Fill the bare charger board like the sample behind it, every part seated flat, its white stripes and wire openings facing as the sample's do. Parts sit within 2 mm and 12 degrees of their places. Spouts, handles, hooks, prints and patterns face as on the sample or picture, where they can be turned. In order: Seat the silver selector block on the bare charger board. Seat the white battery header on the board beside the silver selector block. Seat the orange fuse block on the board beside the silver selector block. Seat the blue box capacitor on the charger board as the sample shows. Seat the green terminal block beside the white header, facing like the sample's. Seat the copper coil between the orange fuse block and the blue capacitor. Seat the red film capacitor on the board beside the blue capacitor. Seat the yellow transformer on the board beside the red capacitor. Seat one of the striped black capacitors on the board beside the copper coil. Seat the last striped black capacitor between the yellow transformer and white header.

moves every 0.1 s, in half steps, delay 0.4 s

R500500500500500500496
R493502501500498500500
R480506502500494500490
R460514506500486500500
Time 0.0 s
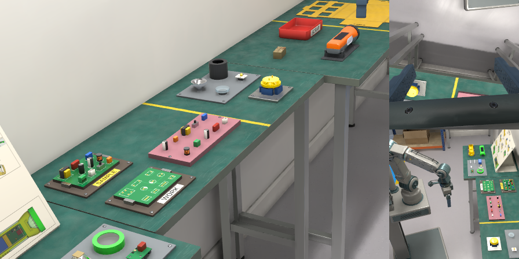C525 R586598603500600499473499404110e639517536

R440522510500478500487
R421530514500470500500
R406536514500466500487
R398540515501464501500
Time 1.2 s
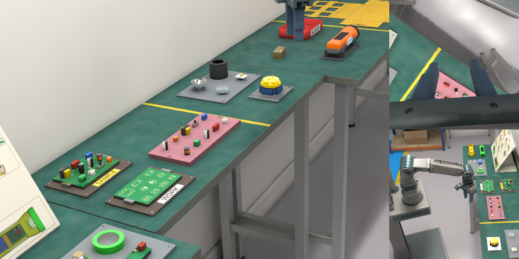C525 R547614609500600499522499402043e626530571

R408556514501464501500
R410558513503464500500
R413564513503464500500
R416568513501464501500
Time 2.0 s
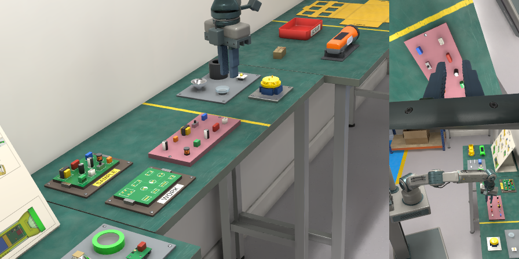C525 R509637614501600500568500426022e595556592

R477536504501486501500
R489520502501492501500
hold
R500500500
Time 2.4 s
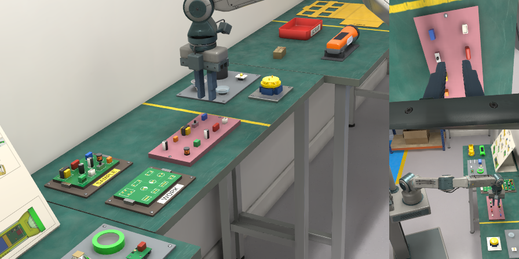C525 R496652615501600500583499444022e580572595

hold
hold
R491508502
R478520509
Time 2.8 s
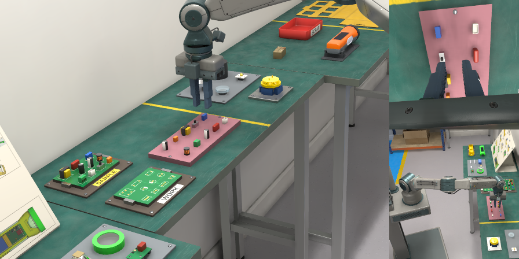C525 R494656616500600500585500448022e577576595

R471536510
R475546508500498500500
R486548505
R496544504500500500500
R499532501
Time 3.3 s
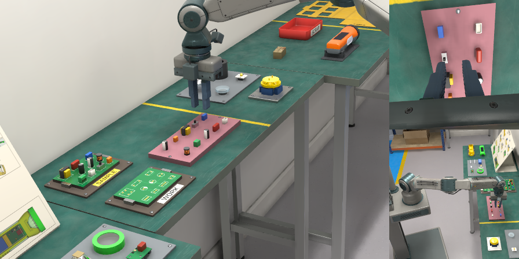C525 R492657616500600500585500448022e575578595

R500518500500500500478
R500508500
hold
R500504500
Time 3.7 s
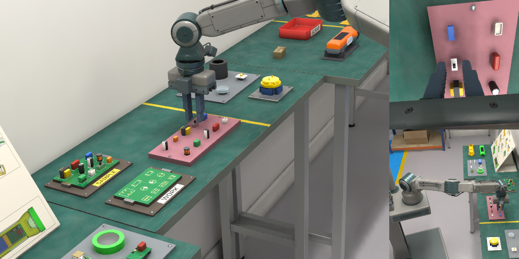C525 R488666618500600500586500448022e571585594

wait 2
R500492500
R500478500
R499462496
R498458486
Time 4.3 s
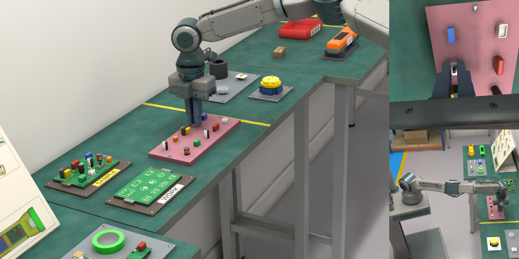C525 R488669618500600500586500448008e570587594

R491466465e498468489
R485474444
R478486418
R475494402
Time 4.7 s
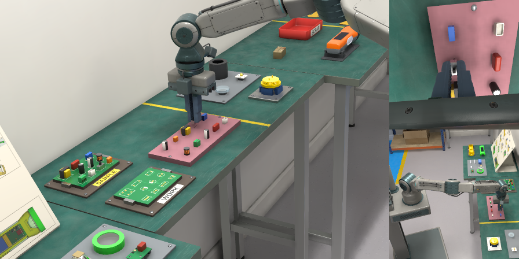C525 R488665618500600500586500448008e571585594

R473500393
R473500391
R473502391
R471500392
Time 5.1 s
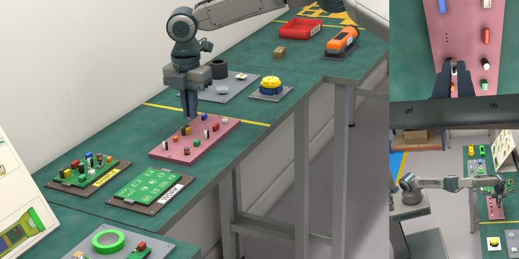C525 R485659607500600500586500448008e570578592

R471500392e464482462
R473500393
R473500393
R474500395499500501500
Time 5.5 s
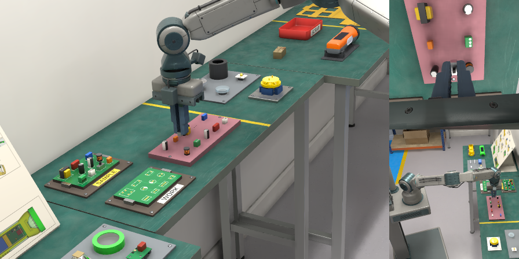C525 R480660585500600500586500448008e565574587

R476504409
R480508427
R487516452
R494522476
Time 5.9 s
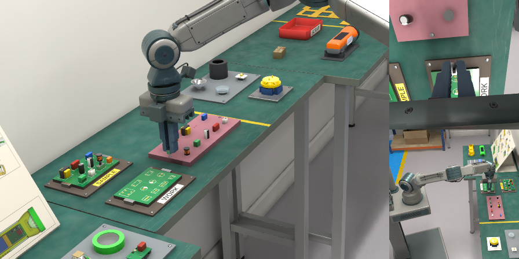C525 R475660563501600500586500448008e557572579

R499520493
R499514499
R500506500
hold
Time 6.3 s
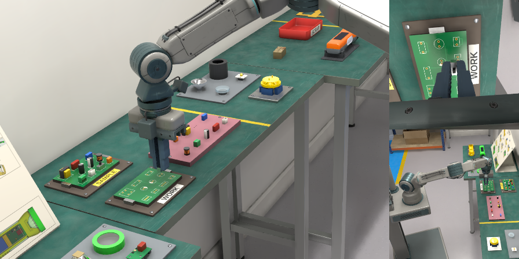C525 R471661548500600500586500448008e551572573

hold
hold
R503506500
R507510499
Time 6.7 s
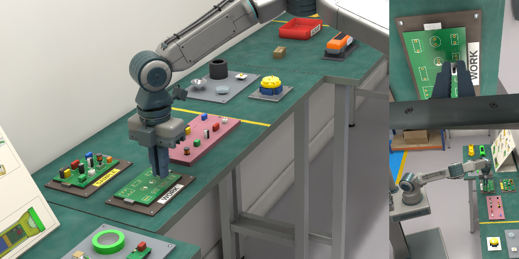C525 R471664547500600500586500448008e550574573

R507512499
R503510500
R500510500
R500510500
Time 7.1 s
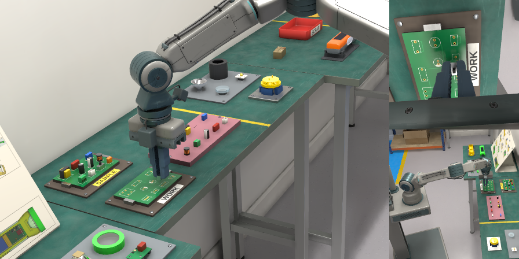C525 R471665547500600500586500448008e550574573

R500508500
R500508500
hold
hold
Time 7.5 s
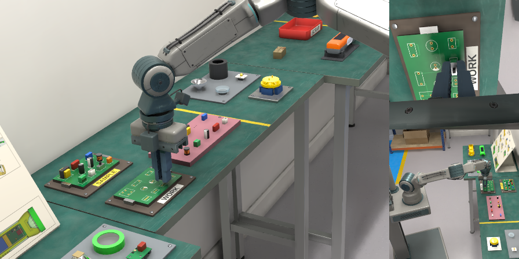C525 R472667547500600500586500448008e550575573

hold
hold
R500502500500500500510
R500502500500500500506
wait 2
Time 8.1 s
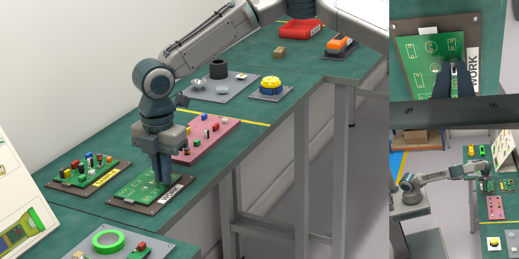C525 R472668547500600500586500448008e550576573

hold
hold
R501486501
R501472501
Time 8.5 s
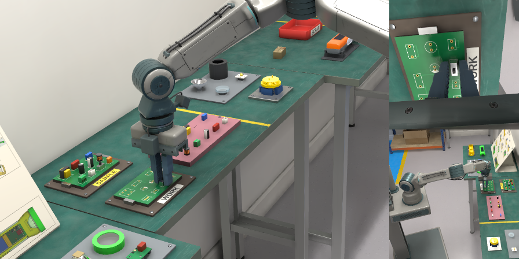C525 R472669546500600500586500448014e549576573

R502462506
R506464513500500500508
R515474532
R528484556
R540494582
R549498598e557486543
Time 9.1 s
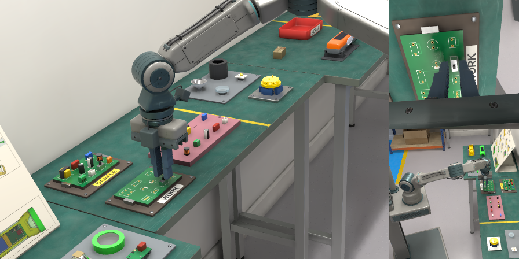C525 R472664547500600500586500448014e551574573

R554500607
R556500608
R553500608
R553500608
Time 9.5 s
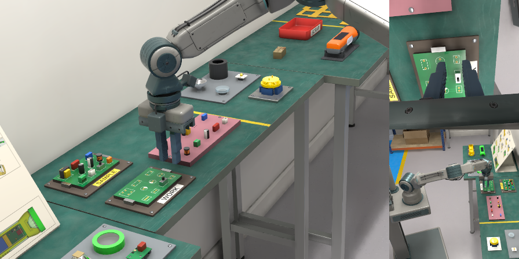C525 R477660557500600500586500448022e558571579

R553500608
R554500607
R554500607
R553500605501500499500
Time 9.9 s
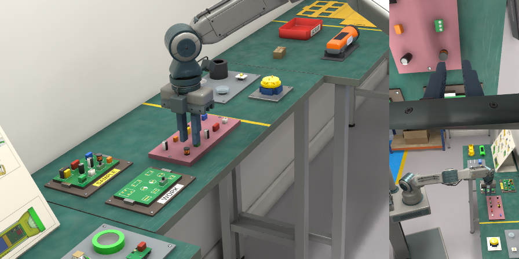C525 R487660579500600500586500448022e570569588

R548502596e536508519
R539504580
R528508556
R516512534
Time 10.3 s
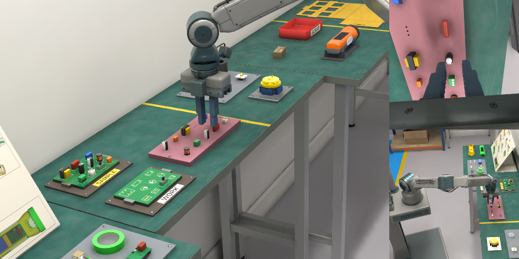C525 R498660601500600500586500448022e582571595

R506510513
hold
hold
hold
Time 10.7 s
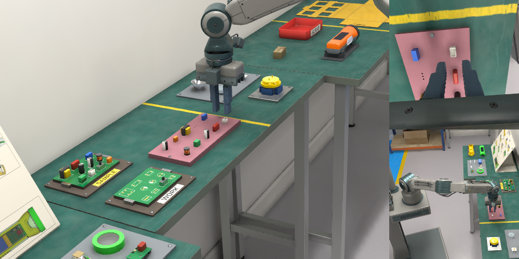C525 R506661618500600500586500448022e588574599

R500512500
R500524500
R500530500
R499526499
R500518500
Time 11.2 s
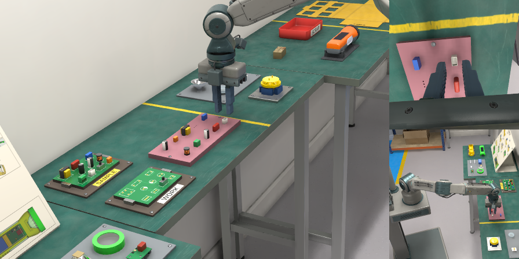C525 R507662620500600500586500448022e588575599

R500512500500500500478
hold
R500504500
hold
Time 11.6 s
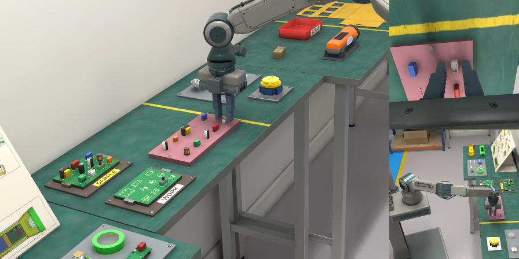C525 R507668620500600500586500448022e588577600

hold
R500490500
R499478499
R498462494
R494458487
R485464468
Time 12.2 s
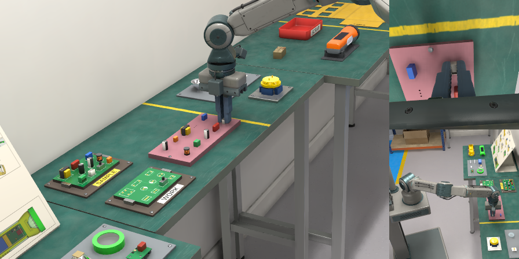C525 R507669620500600500586500448008e587578600

R472476444
R460488421
R451496405
R447500395
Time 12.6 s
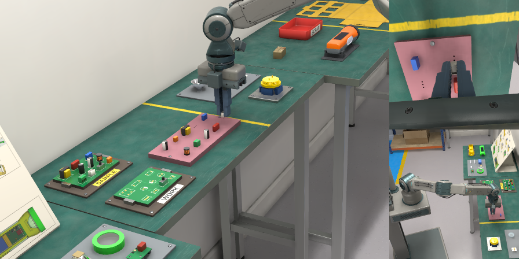C525 R506663619500600500586500448008e588575599

R447500395e448486468
R447500395e445488465
R447500395e444494464
R447500395e443498462
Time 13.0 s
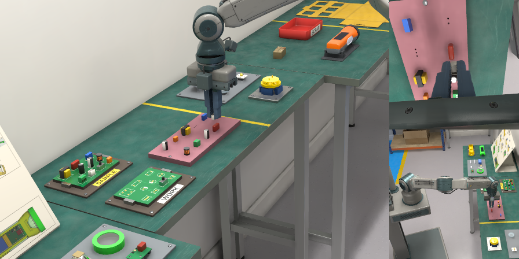C525 R499659604500600500586500448008e582571595

R446500396e443500460
R447500395e440504457
R447500395499500501500e441506454
R447498395
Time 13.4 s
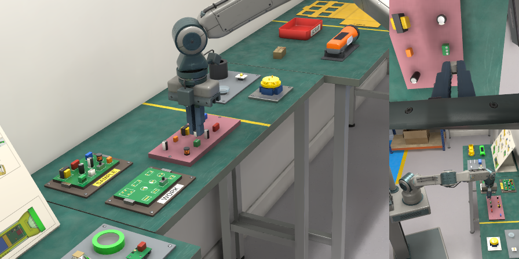C525 R489659583500600500586500448008e571569589

R450500398
R456504411
R463510428
R476518455
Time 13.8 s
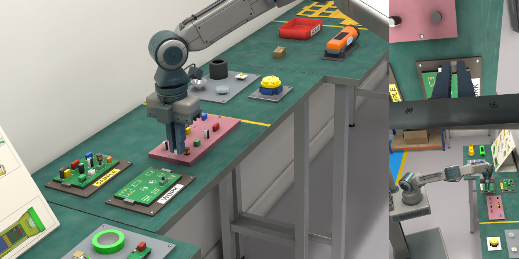C525 R478659561500600500586500448008e559570580

R487524477
R496522493
R500514500
R500506500
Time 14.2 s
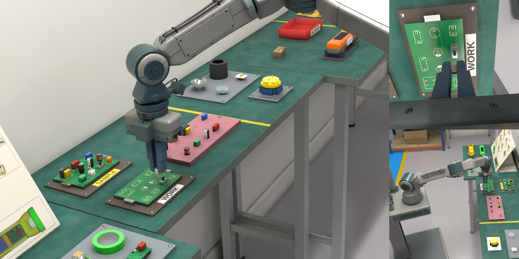C525 R469660543500600500586500448008e548572570

hold
hold
R501500501
hold
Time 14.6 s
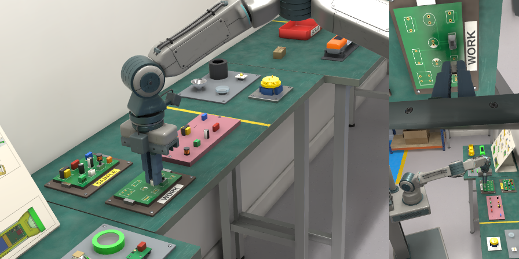C525 R467664540500600500586500448008e546575568

hold
R500506500
R501512501
R501514501
R500512500
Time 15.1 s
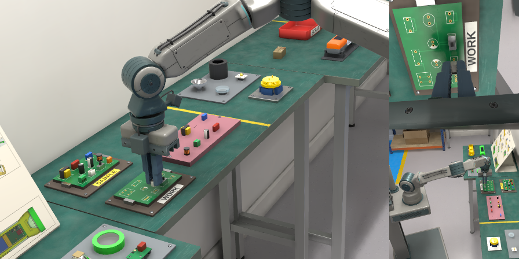C525 R468665540500600500586500448008e546575569

R501512499
R500512500
hold
hold
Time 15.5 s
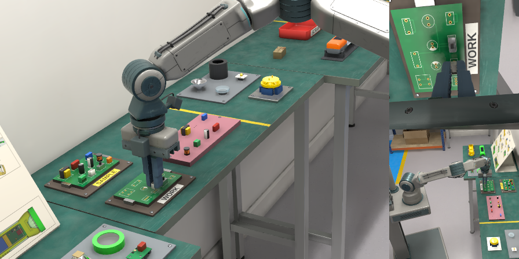C525 R468666540500600500586500448008e546576569

R501508499
R500504497
hold
hold
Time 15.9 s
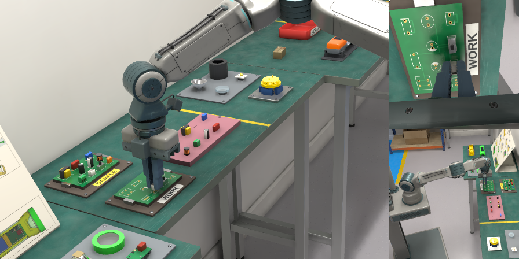C525 R468667540500600500586500448008e545577569

R500506500
R500506500
hold
R500502500
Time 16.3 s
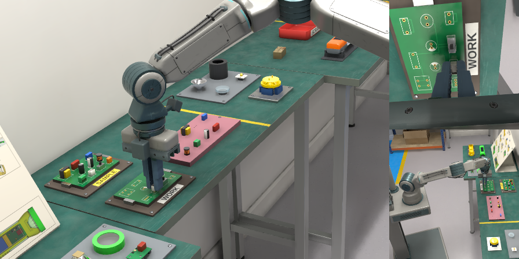C525 R468668540500600500586500448008e545577569

hold
hold
R500502500500500500510
R500502500500500500506
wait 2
